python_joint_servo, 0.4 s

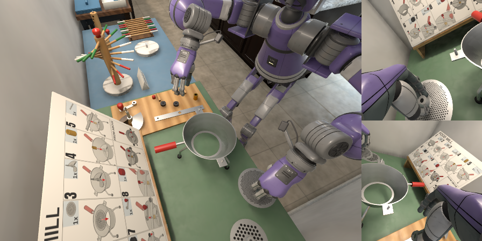R joints 133 45 -84 108 -106 74 -133, 561 -103 1007, 0 0 -100, 95 32 0, 40, tips 15 19 125, 24 74 125, 6 74 125, -10 40 66. L joints 122 61 -87 96 68 -63 39, 615 294 918, 0 0 -100, -100 2 0, 14, tips 15 -31 124, 24 -59 125, 6 -61 125, -10 -40 58. Torso joints 336. Base. Camera 874 219 1448, -38 -41 -83, -74 67 0
right.servo_j([2.318, 0.786, -1.466, 1.885, -1.842, 1.293, -2.322])
right.gripper.move(0.040)
right.move_thumb(0.015, 0.019, 0.125)
right.move_index(0.024, 0.074, 0.125)
right.move_middle(0.006, 0.074, 0.125)
right.move_ring(-0.010, 0.040, 0.066)
left.servo_j([2.128, 1.068, -1.512, 1.678, 1.181, -1.092, 0.680])
left.gripper.move(0.014)
left.move_thumb(0.015, -0.031, 0.124)
left.move_index(0.024, -0.059, 0.125)
left.move_middle(0.006, -0.061, 0.125)
left.move_ring(-0.010, -0.040, 0.058)
torso.move(0.336)
base.move(0.000, 0.000, 0.000)

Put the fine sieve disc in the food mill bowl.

right.servo_j([2.318, 0.788, -1.466, 1.885, -1.842, 1.292, -2.323])
right.move_thumb(0.015, 0.019, 0.124)
right.move_middle(0.006, 0.075, 0.125)
left.servo_j([2.264, 0.988, -1.473, 1.684, 1.241, -1.269, 0.732])
left.gripper.move(0.000)
left.move_thumb(0.016, -0.042, 0.121)
left.move_index(0.023, -0.052, 0.123)
left.move_middle(0.006, -0.055, 0.123)
left.move_ring(-0.010, -0.041, 0.057)
